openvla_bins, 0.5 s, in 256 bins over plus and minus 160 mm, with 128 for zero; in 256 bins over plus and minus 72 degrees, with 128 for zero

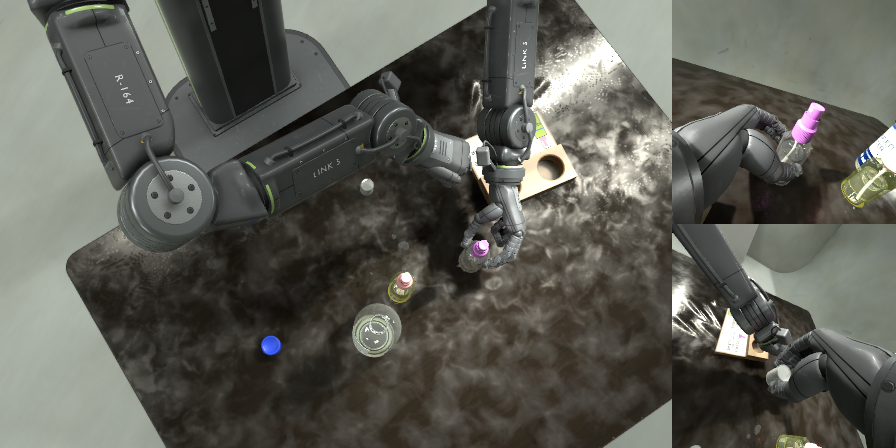R 153 -86 1166, 0 24 97, 99 11 -2, 15, tips 13 23 104, 20 51 105, 6 51 105, -9 34 49, -18 34 44. L 227 45 1260, -59 74 33, -74 -66 15, 32, tips 12 -15 105, 20 -60 106, 6 -60 105, -9 -36 47, -18 -35 43. Base. Camera 1287, 0 -24 -97

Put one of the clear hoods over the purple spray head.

169 194 129 128 126 122 2 129 129 128 128 128 128 128 128 128 128 129 127 128 128 128 128 128 128 128 128 128 53 128 128 128 128 128 128 128 128 128 128 128 128 128 128 128 128 128 128
